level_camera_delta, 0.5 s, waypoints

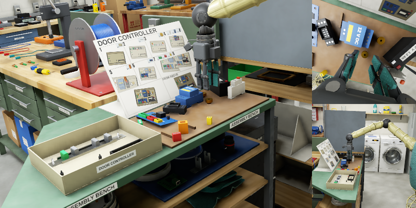R 146 399 1238, 0 100 0, 76 0 65, 39. Camera 487, -3 35 94, 100 10 0

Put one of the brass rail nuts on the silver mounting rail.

R500554503500500500500
